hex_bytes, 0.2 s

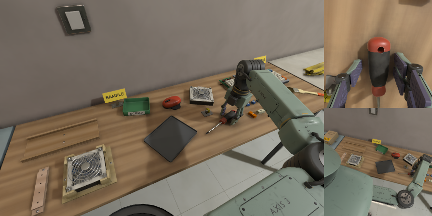R 315 520 483, 0 100 0, 59 0 -80, 55. Base. Head -20 44. Camera 539, 0 69 72, 100 0 0

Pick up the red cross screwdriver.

8017FF80A800800800C2A800800800800800
